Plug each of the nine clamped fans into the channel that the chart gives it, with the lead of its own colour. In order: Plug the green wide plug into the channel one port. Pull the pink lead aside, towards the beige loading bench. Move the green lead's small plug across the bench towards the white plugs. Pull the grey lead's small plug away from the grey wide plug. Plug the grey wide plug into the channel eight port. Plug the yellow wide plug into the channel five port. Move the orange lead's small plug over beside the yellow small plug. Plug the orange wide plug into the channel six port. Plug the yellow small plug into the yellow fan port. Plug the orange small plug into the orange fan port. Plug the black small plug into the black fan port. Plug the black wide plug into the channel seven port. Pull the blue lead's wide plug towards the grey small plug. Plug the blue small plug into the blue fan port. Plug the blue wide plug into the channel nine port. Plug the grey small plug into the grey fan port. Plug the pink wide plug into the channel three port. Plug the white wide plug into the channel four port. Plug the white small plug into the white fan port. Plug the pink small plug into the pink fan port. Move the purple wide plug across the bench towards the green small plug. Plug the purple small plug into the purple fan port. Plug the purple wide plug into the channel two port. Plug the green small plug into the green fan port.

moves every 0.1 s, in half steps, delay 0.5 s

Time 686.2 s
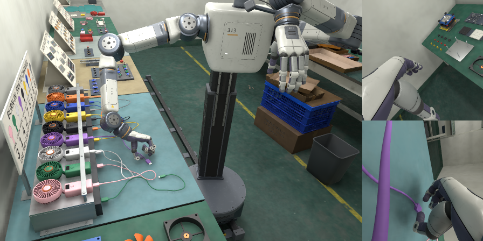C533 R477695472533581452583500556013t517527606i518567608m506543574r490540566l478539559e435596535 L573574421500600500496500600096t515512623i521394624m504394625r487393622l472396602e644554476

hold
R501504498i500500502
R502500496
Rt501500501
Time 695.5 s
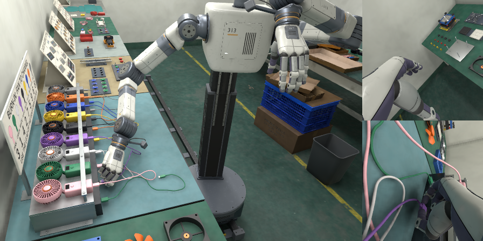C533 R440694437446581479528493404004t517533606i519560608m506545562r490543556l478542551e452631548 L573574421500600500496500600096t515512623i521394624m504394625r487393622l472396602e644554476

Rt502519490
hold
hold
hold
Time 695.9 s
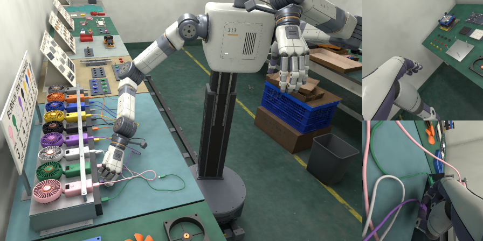C533 R440694437446581478528493404004t517533606i518560607m506545562r490543556l478542551e451631548 L573574421500600500496500600096t515512623i521394624m504394625r487393622l472396602e644554476

hold
hold
R491500500499506502500
R489500500501508503500t502519490i504480487
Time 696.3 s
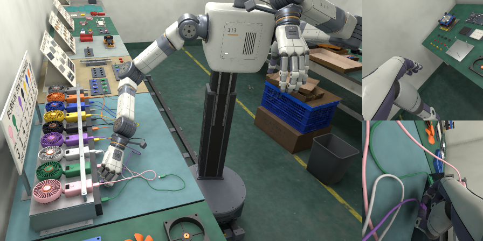C533 R440694437446581478528493404003t518534606i519560607m506545562r490543556l478542551e451631548 L573574421500600500496500600096t515512623i521394624m504394625r487393622l472396602e644554476

R489502500501500503500t502519489
R487502501501492503500
R487502501500500504500
R485502500498510504500
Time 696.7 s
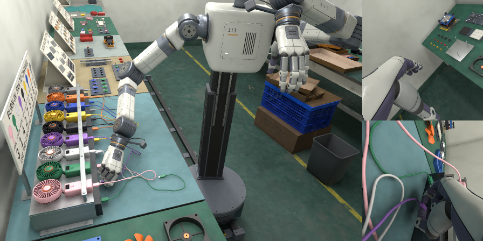C533 R440694437446581478528493404003t518534606i519560607m506545562r490543556l478542551e451631548 L573574421500600500496500600096t515512623i521394624m504394625r487393622l472396602e644554476

R485502500498504504500
R481502503500490504500
R480502500500496504500
R481502498498512504500
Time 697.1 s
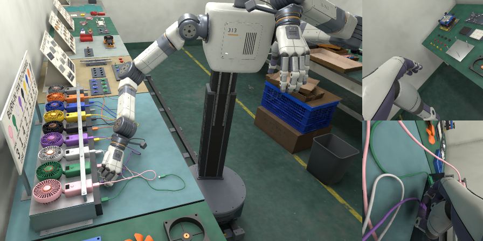C533 R440694436445580478529494405003t518534606i518560607m506545562r490543556l478542551e452631548 L574574421500600500496500600096t515512623i521394624m504394625r487393622l472396602e644554476

R480502500499506502500
R480502502501490503500
R478502501502496501500
R478502499500512500500
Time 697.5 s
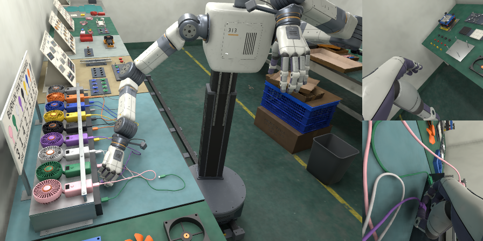C533 R439694436443579477530494405003t518534606i518560607m506545562r490543556l478542551e452632548 L574574421500600500496500600096t515512623i521394624m504394625r487393622l472396602e644554476

R477502499500508500500
R476504500499492502500
R474502500499498502500
R475502498500514500500t501520488i504480488
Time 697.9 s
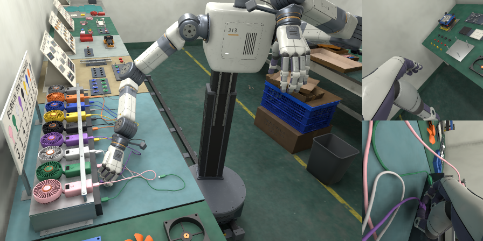C533 R439694436442578476531494405003t519534606i518560607m506545562r490543556l478542551e452632548 L574574421500600500496500600096t515512623i521394624m504394625r487393622l472396602e644554476

R475504498500514500500
R476504500502500501500
hold
R481504503
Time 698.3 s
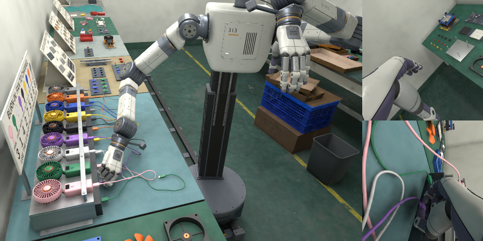C533 R439694436443578476531494405004t519534606i518561607m506545562r490543556l478542551e452632548 L574574421500600500496500600096t515512623i521394624m504394625r487393622l472396602e644554476

hold
hold
hold
R493502501
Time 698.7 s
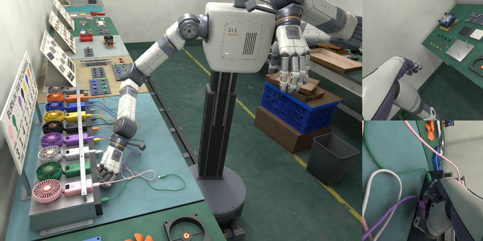C533 R437693436442578478527494404003t519534606i519561608m506545562r490543556l478542551e453633548 L574574421500600500496500600096t515512623i521394624m504394625r487393622l472396602e644554476

R499500502
R502500501500500500500
R504500502i504479485
R504500502
hold
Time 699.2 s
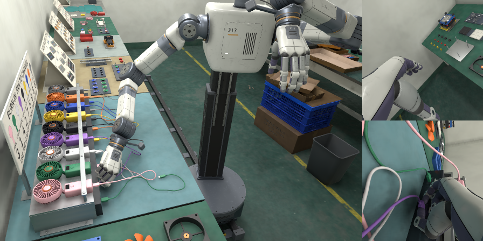C533 R437693436442578478528494404003t519535606i519561608m506545562r490543556l478542551e452632548 L574574421500600500496500600096t515512623i521394624m504394625r487393622l472396602e644554476

hold
R499500502
R495500502
R493500501t502518490i504481487
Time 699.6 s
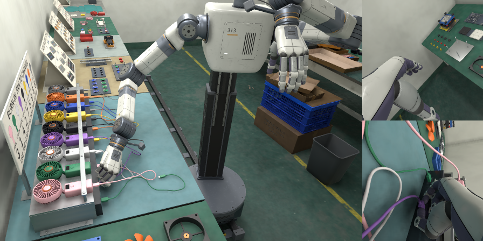C533 R437693436441578478528494404003t519535606i518561609m506545562r490543556l478542551e453632548 L573574421500600500496500600096t515512623i521394624m504394625r487393622l472396602e644554476

R491500500t501512494i503486492
R494500499t500504498i501495498
R498500499t499499500i499501500
Rt499496501i497503500
R500500500t499494501i499505500
Rt498492500i498507499m500499505r500498505l500499504
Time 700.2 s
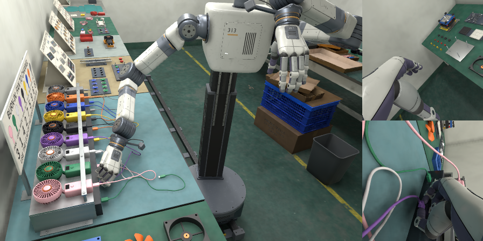C533 R437693436442578478528494404003t519535606i518561609m506545562r490543556l478542551e452632548 L573574421500600500496500600096t515512623i521394624m504394625r487393622l472396602e644554476

Rt498495500i498505499m500498507r500498504l500499503
Rt499498500i499502500m500499508r500498508l501498505
Ri500499500m500500506r500499507l500500503
Ri500499500m500500505r500500507l500500503
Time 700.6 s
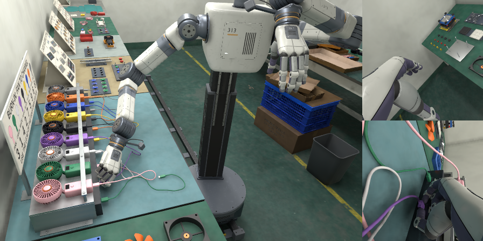C533 R437693436442578478528494404006t519533606i519562609m506545562r490543556l478542551e452632548 L573574421500600500496500600096t515512623i521394624m504394625r487393622l472396602e644554476

R504502500502500501500r500500506l500500502
R514502504503498503500
R520504504506496507500l500500501
R521506507507494509500r500499500l500500501
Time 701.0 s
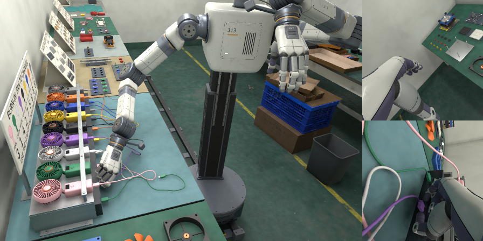C533 R437693436442578478528494404015t517526606i517569608m507543569r490541561l478540554e452632548 L573574421500600500496500600096t515512623i521394624m504394625r487393622l472396602e644554476

R515506505508494508500r500500498
Rr500500497l501499501
hold
hold
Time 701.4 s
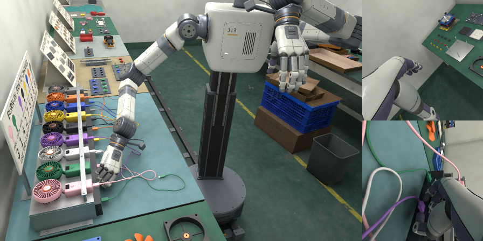C533 R438693436441578478528495404014t517526607i517568608m506543574r490540569l478540558e453632548 L573574421500600500496500600096t515512623i521394624m504394625r487393622l472396602e644554476

Rt500505500i501495500r500500499
hold
Ri501495500
Ri500495500
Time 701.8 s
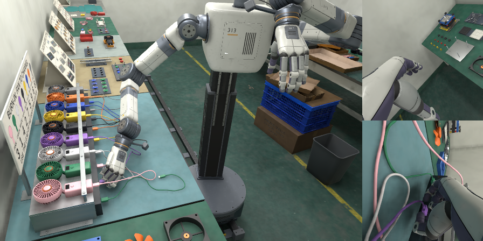C533 R441694437438576479532500405014t517526607i517568608m506543574r490540568l478539559e453632548 L573574421500600500496500600096t515512623i521394624m504394625r487393622l472396602e644554476

Rt500501500i500495500
Rt500502500i500495500
Rt500503500i500500499
Rt500504500
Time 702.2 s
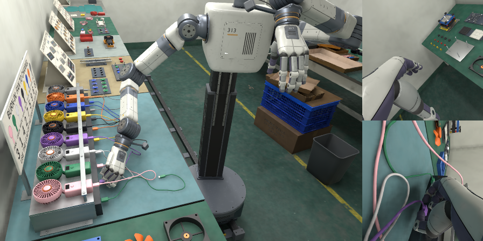C533 R441694437438576479532500405008t517530607i518563608m507543574r490540566l479539559e453632548 L573574421500600500496500600096t515512623i521394624m504394625r487393622l472396602e644554476

Rt500503498i501495497
Rt501509494i502487494m500500497r500500497l500501498
Rt502516490i504481489
Rt503519488i504480488m500500497r500500497l501500497
